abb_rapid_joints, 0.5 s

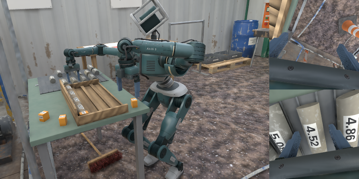R joints 83 85 -77 95 -90 97 -65, 392 -503 33, -1 -1 -100, 97 -26 -1, 64. L joints 121 46 -104 90 111 -98 43, 478 251 164, 0 0 -100, 0 100 0, 110. Torso joints 241. Base. Camera 1018 913 507, -61 -70 -37, -74 67 -5
T_ROB_R: MoveAbsJ [83.3,85.0,-77.3,95.5,-90.2,96.6,-64.6], vmax, fine, tool0;
T_ROB_R: g_MoveTo 63.8;
T_ROB_L: MoveAbsJ [120.6,46.2,-104.3,90.4,110.9,-98.0,43.0], vmax, fine, tool0;
T_ROB_L: g_MoveTo 110.0;
Set_torso [240.7];
Set_base [0.0,0.0,0.0];

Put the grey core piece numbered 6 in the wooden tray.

T_ROB_R: MoveAbsJ [82.6,85.0,-77.7,95.2,-90.0,95.7,-64.8], vmax, fine, tool0;
T_ROB_R: g_MoveTo 23.8;
